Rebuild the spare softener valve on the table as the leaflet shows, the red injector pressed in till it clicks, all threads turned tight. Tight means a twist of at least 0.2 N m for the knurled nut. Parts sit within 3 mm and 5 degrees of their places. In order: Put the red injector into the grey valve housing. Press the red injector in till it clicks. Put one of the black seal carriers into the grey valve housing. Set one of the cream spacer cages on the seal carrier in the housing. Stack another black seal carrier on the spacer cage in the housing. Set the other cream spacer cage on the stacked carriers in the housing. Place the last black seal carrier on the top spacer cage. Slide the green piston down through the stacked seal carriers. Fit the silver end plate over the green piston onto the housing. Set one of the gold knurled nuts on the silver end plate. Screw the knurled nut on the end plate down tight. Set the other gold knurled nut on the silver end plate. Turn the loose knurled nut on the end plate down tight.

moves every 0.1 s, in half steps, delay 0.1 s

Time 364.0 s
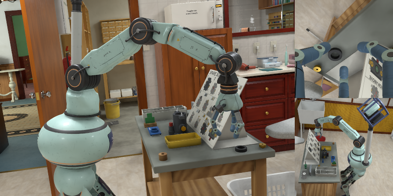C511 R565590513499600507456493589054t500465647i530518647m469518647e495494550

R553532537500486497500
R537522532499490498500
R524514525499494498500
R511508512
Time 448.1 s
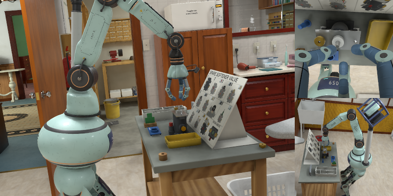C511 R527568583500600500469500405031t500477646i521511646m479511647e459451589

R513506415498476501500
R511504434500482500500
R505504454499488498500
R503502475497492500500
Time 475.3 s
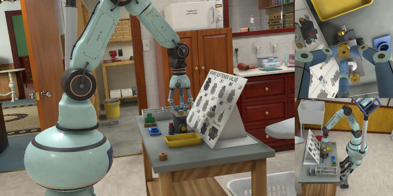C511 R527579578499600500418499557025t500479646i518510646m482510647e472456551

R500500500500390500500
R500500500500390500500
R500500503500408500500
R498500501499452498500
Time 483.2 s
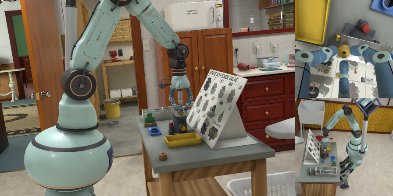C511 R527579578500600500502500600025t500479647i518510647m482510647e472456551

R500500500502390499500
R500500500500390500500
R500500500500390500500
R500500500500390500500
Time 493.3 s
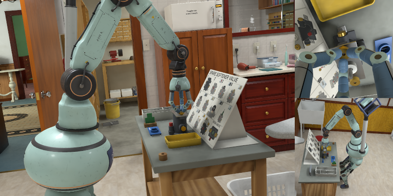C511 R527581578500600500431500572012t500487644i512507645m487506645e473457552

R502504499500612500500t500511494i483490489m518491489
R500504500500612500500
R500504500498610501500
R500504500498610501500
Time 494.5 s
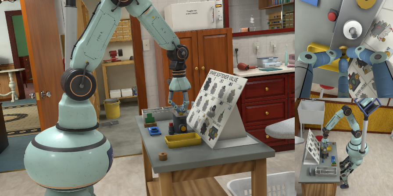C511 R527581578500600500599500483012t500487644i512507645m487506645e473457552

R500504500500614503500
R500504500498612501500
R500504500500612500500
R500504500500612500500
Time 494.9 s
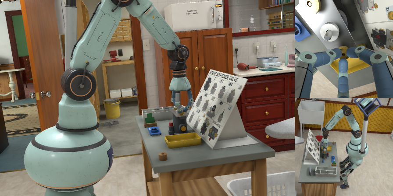C511 R527581578500600500553500415012t500487644i512507645m487506645e473457552

R500504500500610500500
R501502502498612501500
R501502502498612501500
R501502502497610500500
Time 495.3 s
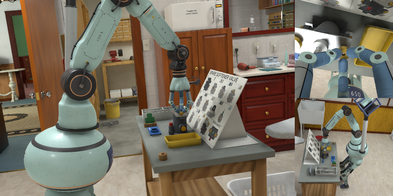C511 R527581578499600500472500404012t500487644i512507645m487506645e473457552

R500502500499604498500
R500502500500566500500
hold
hold
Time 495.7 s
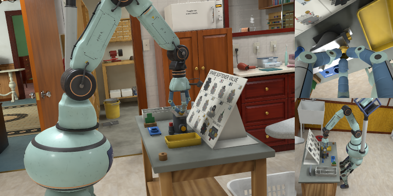C511 R527581578500600500423500437012t500487644i512507645m487506645e473457552

hold
R500496500t500510495i484491490m516492490
R501490502500492500500t500503499i492496496m509497496
R501490502500454500500t500495501i502502500m499502500
R503490500502412499500t500492503i505504502m495504502
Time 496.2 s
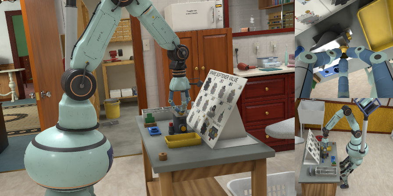C511 R527581578499600500427500432012t500488644i512507645m487507645e473457552

R500496500502392499500t500491503i507504502
R499500498500390500500t500496502i505503502
R500500500500390500500t500499500
R500500500500390500500
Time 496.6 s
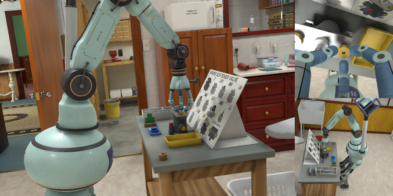C511 R527580578500600500498500400025t500480647i518510647m482510647e472456551

R500502500500388500500
R500500500501390502500
R500500500503390500500
R500500500502390499500
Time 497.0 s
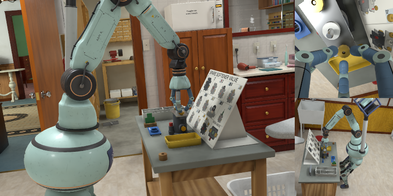C511 R527580578499600500573501432025t500480647i518511647m482510647e472456551

R500500500500390500500
R500500500500390500500
R500500500500390500500
R500500500500392500500
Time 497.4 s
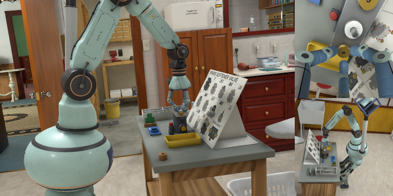C511 R527580578500600500600500509025t500480647i518511647m482510647e472456551

R500500500500390500500
R500500500501390502500
R500500500501390502500
R500500500502388499500
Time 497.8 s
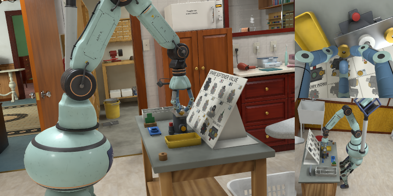C511 R527580578499600500561500579025t500480647i518511647m482510647e472456551

R500500500502388499500
R500500500500390500500
R500500500500388500500
R500500500500388500500
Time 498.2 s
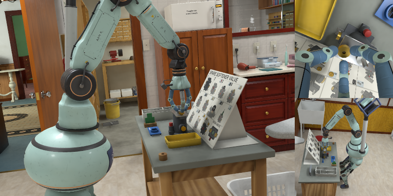C511 R527580578500600500481500598025t500480647i518511647m482510647e472456551

R500500500502390499500
R500500500502390499500
R500500500500390500500
R500500500500390500500
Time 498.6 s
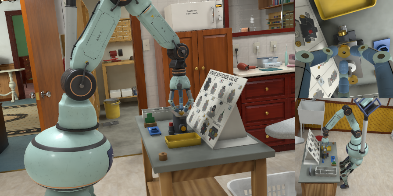C511 R527580578500600500414500552025t500480647i518511647m482510647e472456551

R500500500500390500500
R500502500502398499500
R500508500502436499500
R500514500500476500500
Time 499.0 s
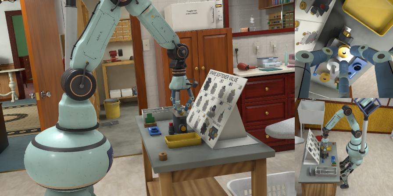C511 R527580578500600501402500478025t500480647i518511647m482510647e472456551

R500510500
hold
hold
Rt500505500i496497500m505497500
R498500501
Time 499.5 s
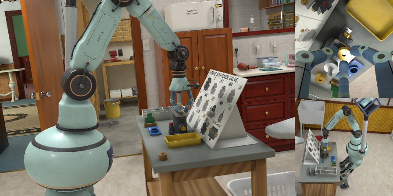C511 R527582578500600500403500474025t500480647i518511647m482510647e473457552

Rt500505500i495497500m503499500
R498500501500508500500t500505497i493496496m507496496
R498500501500546500500t500514492i482490489m518490489
R500502500500588500500t500522487i473485481m527484481
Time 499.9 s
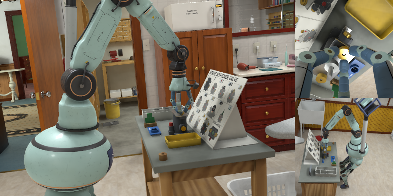C511 R527581578500600500402500481019t500482647i516509647m485509647e473457552

R500502500500606500500t500519490i478488485m521486485
R500504500498610501500t500514492
R500504500498612501500t500515492i479488486m521487486
R500504500498610501500t500516491i478488484m522486484
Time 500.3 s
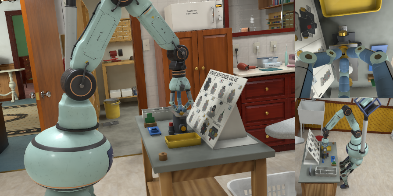C511 R527581578500600500417500557012t500487644i513507645m488508645e473457552

R499504498500610500500i477487484
R499504498500612500500t500517490i476487483m523485483
R499504498500610503500t500518490i475486482m524485482
R499504498500612503500
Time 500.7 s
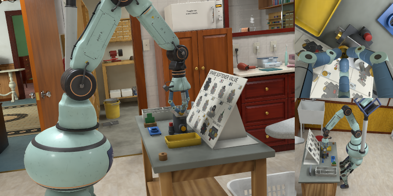C511 R527581578501600500487500599012t500487644i513507645m488508645e472456552

R499504498498610501500
R497504500498612501500
R497504500500612503500
R497504500501610502500
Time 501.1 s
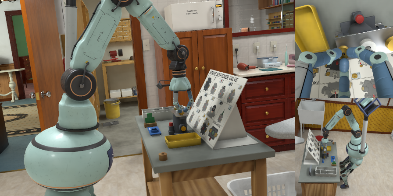C511 R527581578500600500565500576012t500487645i512507645m488508645e473457552

R497504500500612500500
R496504501498610501500
R496502501500610503500
R496502501501612502500
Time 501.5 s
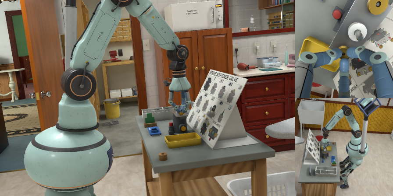C511 R527581578500600500600500503011t500488645i512507645m488508645e473457552

R497502502500610500500
R497502502498610501500
R497502502500612503500
R498504501501610502500
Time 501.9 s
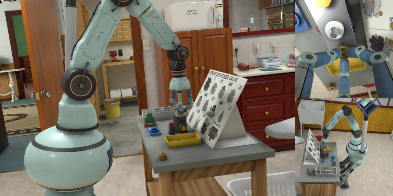C511 R527581578500600500569500427011t500488645i513507645m488508645e473457552

R498506501500610500500
R500510503500608500500
R500512503500578500500
R500512503500548500500
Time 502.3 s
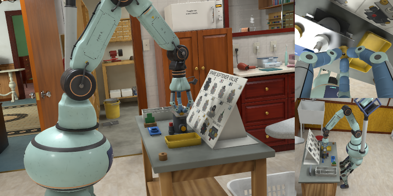C511 R527581578500600500497500400012t500488645i513507645m488508645e473457552

R500510503500534503500
R500510503500530503500
R500512503500526500500
R500512503500522500500
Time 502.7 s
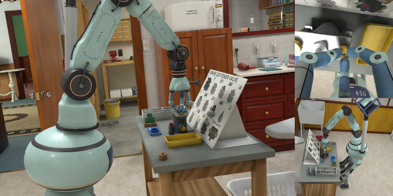C511 R527581578500600500472500404012t500488645i513507645m489508645e473457552

R501510502500520500500
R501510502501520502500
R501510502501520502500
R501510502500520500500
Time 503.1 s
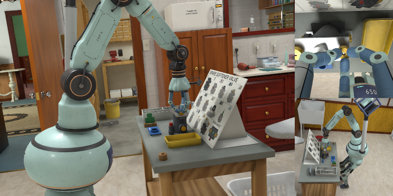C511 R527581578500600501458501409012t500488645i513507645m489508645e473457552

R501510502498520501500
R501510502498520501500
R501510502500520500500
R501510502501520502500
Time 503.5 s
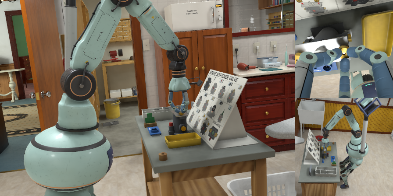C511 R527581578500600500445500417012t500488645i513507645m489509645e473457552

R501510502501520502500
R501510502500520500500
R500510500500520500500
R502510499501522502500
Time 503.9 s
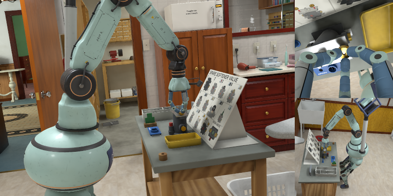C511 R527581578501600500433501426012t500488645i514506645m490509645e473457552

R503510500500522503500
R503512500498518501500
R502512499500512500500
hold
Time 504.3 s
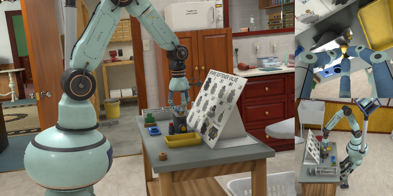C511 R527581578500600500424500436012t500488645i514506645m490509645e473457552

hold
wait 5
R500500497t500515491i476489484m520485484
R498492497501494502500t500505496i487495493m508492493
R498490497501462502500t500493501i502504500m494500500
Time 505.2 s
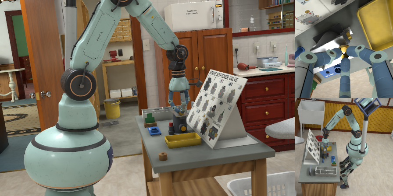C511 R527581578500600500423500436012t500487645i514505645m490509645e472456552

R499490498500428500500t500489502i507507502m489504502
R500494500500412500500t500488503i510507502m488506503
R500502500500406500500t500493501i507505501
R500502500500406500500t500498500i503502500m496502500
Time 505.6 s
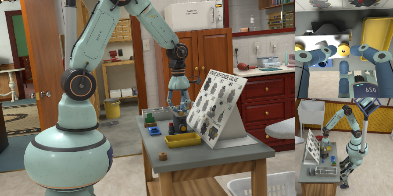C511 R526580578500600500468500405030t500476647i520511647m481511646e472456551

R500500500502408499500
R500500500502408499500
R499502498500406500500
R500506500500406500500
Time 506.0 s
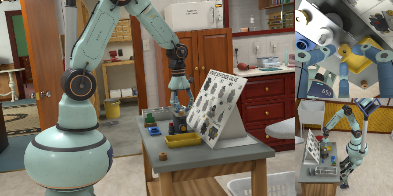C511 R526580578500600500537500407034t500475647i521513646m478512646e471456551

R500512500501406502500
R500514500501406502500
R500512500500414500500
R498506501500446500500
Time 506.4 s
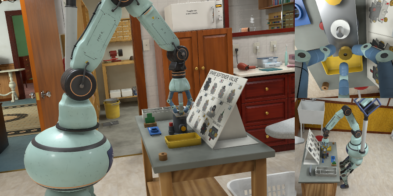C511 R526582578499600500589501454034t500475647i521513646m478513646e473457552

R498502501
R500500500500498500500
hold
Rt500505500i496498500m503498500
R500500497
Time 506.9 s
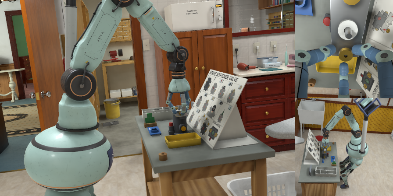C511 R526583578499600500595501468034t500475647i521513646m478513646e473457552

R502502496499500498500t500505500i496498500
Rt500505500i501500500m503498501
Rt500505500i500501500m503498501
Rt500501500m504498500
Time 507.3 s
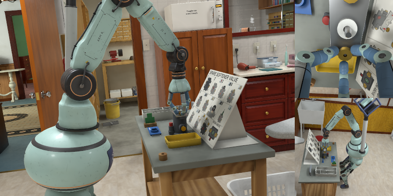C511 R527583578500600500595500468026t500482647i520511647m482510647e473457552

R500500500500502500500m505497500
R500500500500512500500m505497500
R500500500500522500500m505497500
R500500500500526500500t500507497i492495496m507496496
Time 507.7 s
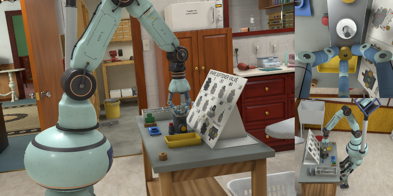C511 R526583578500600500593500462023t500481647i521512647m486508648e473457552

R501500502500528500500t500518491i478487488m519488486
R501500502502528499500t500522489i473485484m524485482
R500500503502528499500m523485483
R500498503500528500500t500523487i473485482m525483480
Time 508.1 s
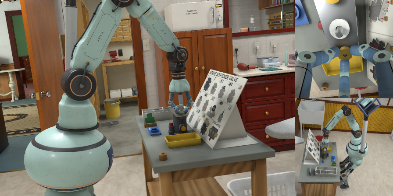C511 R526583577500600500583500444019t500484646i518510646m488509646e473457552

R501498502500528500500t500524485i470484479m527479477
R501498502500528500500t500526484i466483476m528477474
R501498502500528500500i466485476m527476474
R502498503499530498500t500526484i465486476m526475475
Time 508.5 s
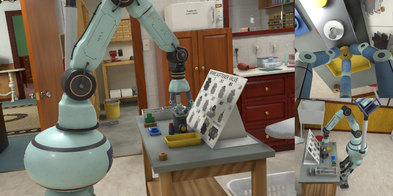C511 R526583577500600500569500428018t500484646i520507646m491511645e473457552

R502498503499530498500i464487476m525474475
R502498503500530500500
R504498502502526499500i462489476m527481476
R506498501502518499500
